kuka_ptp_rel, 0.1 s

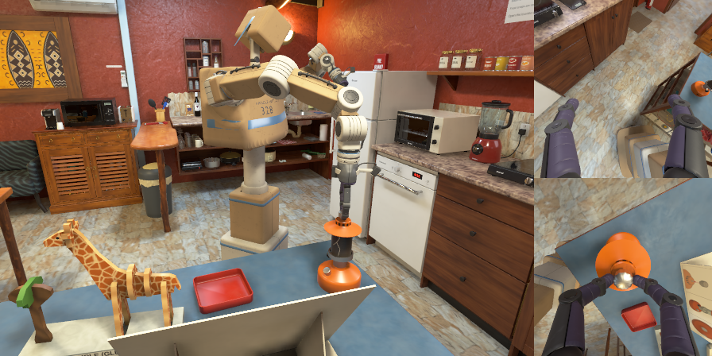R joints 105 24 -143 53 -57 38 -165, 504 -399 234, -1 0 -100, 32 -95 0, 25, tips 0 -21 146, 0 21 147. L joints 129 77 -80 144 -84 10 -109, 364 330 473, 65 -20 -73, -10 -98 18, 126, tips 0 75 146, 0 -74 147. Torso joints 683. Base. Camera 679 -1240 614, -42 85 -32, 90 44 0

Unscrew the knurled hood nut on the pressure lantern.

R: PTP_REL {A1 0.09, A2 0.24, A3 0.08, A4 0.26, A5 0.21, A6 -0.23, A7 -0.25}
R: GRIP(32.0)
R: SET_thumb({thumb_x 0.0, thumb_y -2.1, thumb_z 0.1})
R: SET_index({index_x 0.0, index_y 1.6, index_z 0.2})
